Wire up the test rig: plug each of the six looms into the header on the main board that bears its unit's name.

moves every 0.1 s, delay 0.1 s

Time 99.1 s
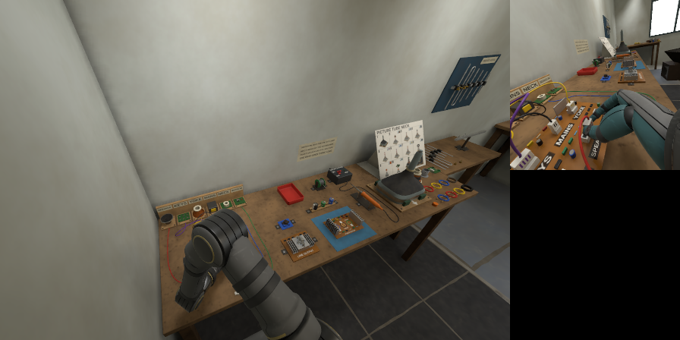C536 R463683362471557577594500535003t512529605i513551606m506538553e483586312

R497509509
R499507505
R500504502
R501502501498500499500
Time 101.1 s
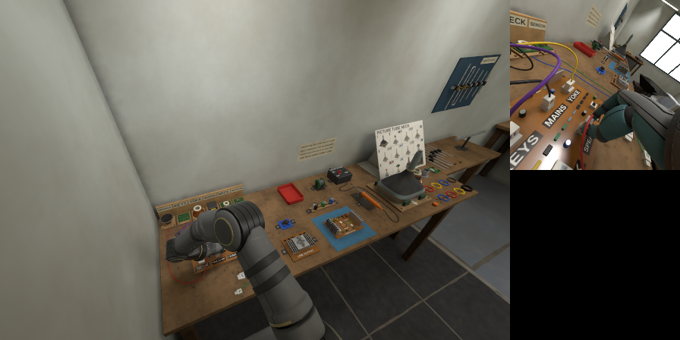C536 R462686365497597526594494534003t514529605i513551606m506538553e491588320

hold
R502504499505498502500t501521492i504478491m500500501
R502505498508496503500t502531485i506469483
R501505499504496502500t503532484i507468482
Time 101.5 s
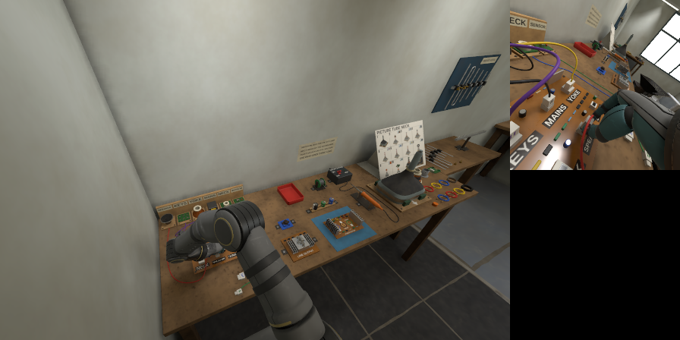C536 R462686365496596528594494535003t514529605i513551606m506538553e491588320

R500505502495497498500m500500499
R499505505487499495500
R498505506485500494500
R499506503493500497500
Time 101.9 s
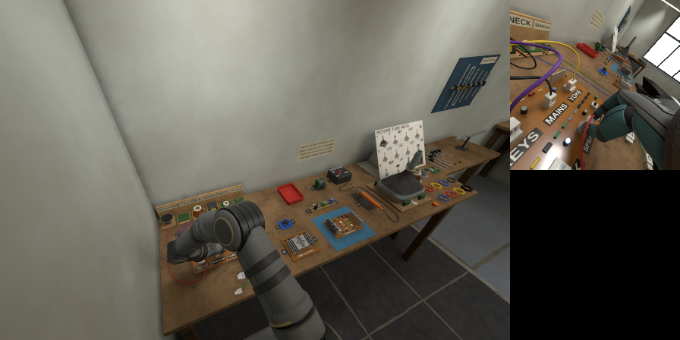C536 R462687365497597524592494538002t515529605i513550606m506538553e491588320

R501507500503500502500
R502508496512500505500
R503509496514500506500
R501508499507500503500
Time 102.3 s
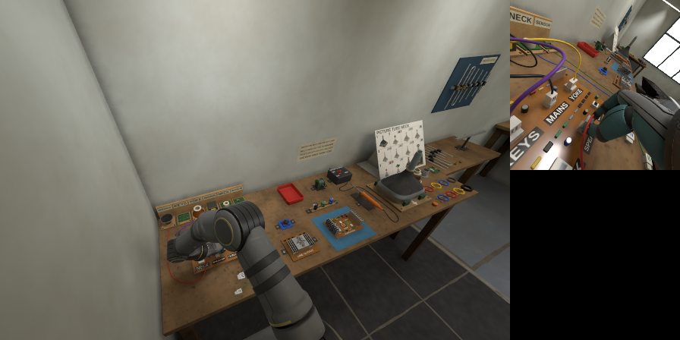C536 R462687365496597526592494538002t515530605i513550606m506538553e491588321

R500507502497500499500
R499505504488500495500
R498505505485500494500
R499505503493500497500
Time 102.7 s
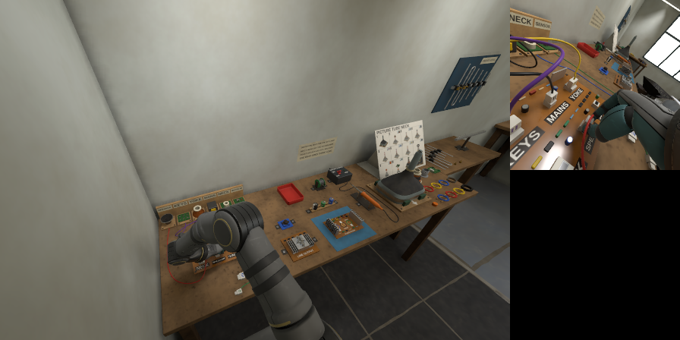C536 R462688365497597524592494538002t515530605i513550606m506538553e491589320

R501506500502500501500
R501506499506500503500
R501506499505500503500
hold
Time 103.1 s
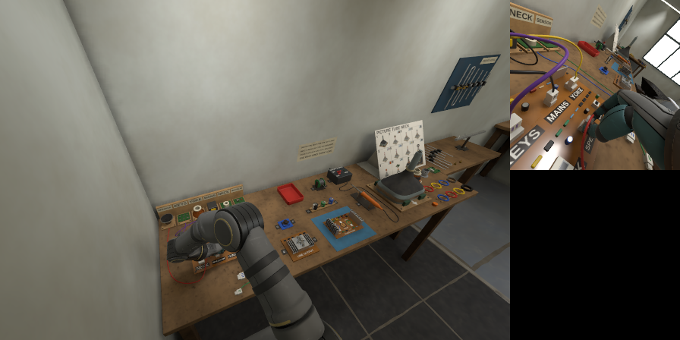C536 R462688365497597523592494538002t515530605i513550606m506538553e491589321

hold
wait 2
R501502500
R501499500
R501498500
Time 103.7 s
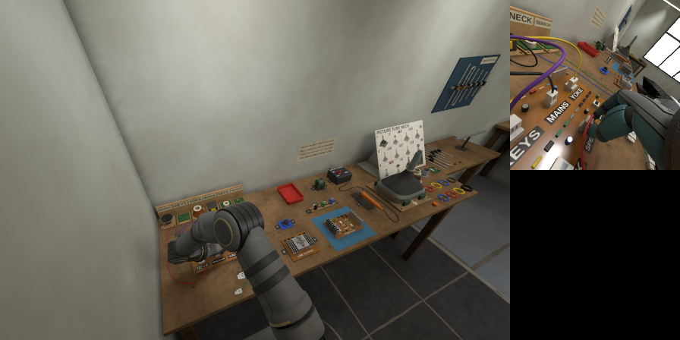C536 R462688365496597525592494538002t515530605i513550606m506538553e491589321

R501498500
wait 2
R501499500
R501500500t501523490i504477489m500500502
R501501500t499504497i501495497m499499506
Rt498490500i499509500
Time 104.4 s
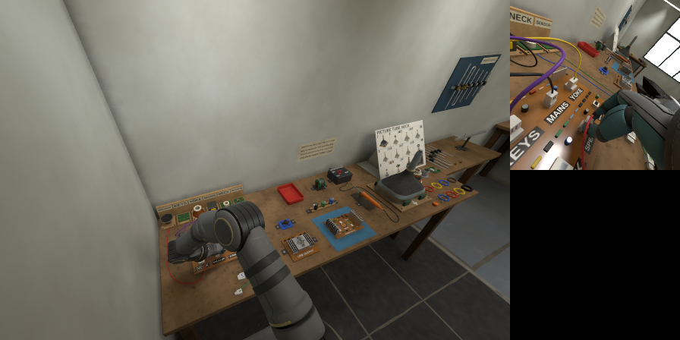C536 R462688365496597524592494538002t514529605i514550606m506537553e491588320

Rt498488500i499511500m500499507
R501498499t498488500i499512500m500500505
R505489494501499500500t499493500i500506500
R508480488501498501500t500498500i500501500
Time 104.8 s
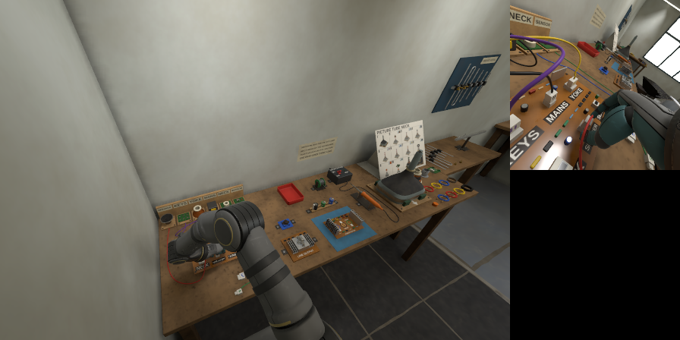C536 R462688365496597525592494538018t513518604i513561606m505536561e491588320

R510478487503492505500
R511482490505487508500
R511487494507481511500t500501500
R511489496507479511500
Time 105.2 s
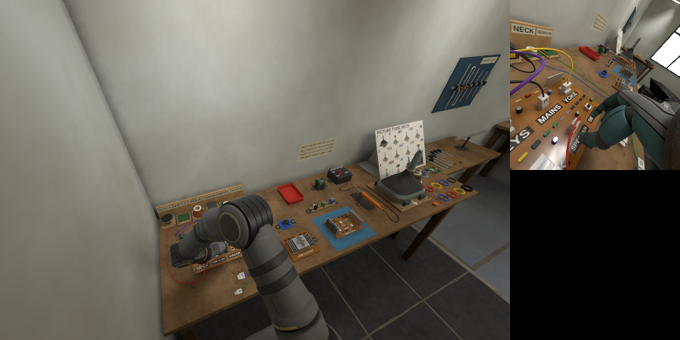C536 R465682361489595528589497546019t513517604i513561606m505537562e495580317

R512490497507478512500e523473485
R513490498506478511500
R515491499506478511500
R516491500506478511500
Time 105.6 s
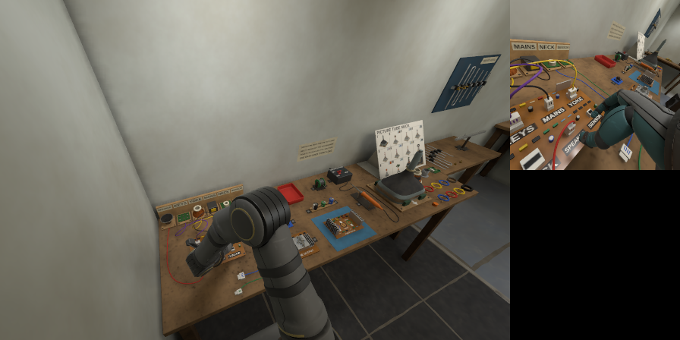C536 R468678361470590530575503566019t513518604i513561606m505537562e502571312

R518493502506478511500
R520495503505477511500
R522497504505477510500
R523498505505476510500
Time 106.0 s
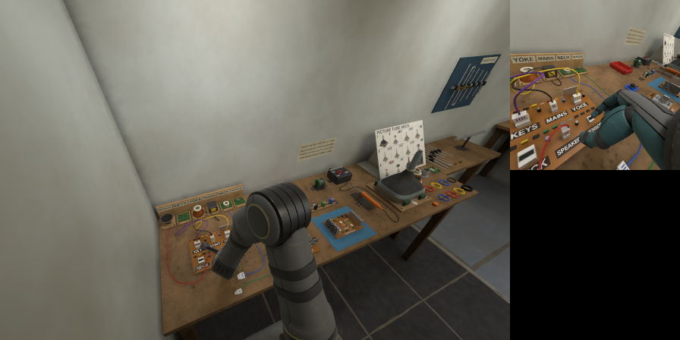C536 R473676361453584527557506582019t513518604i513561606m505537562e509566309

R524499506504476510500
R525500507504476510500
R526502508504476510500
R528503507503476510500
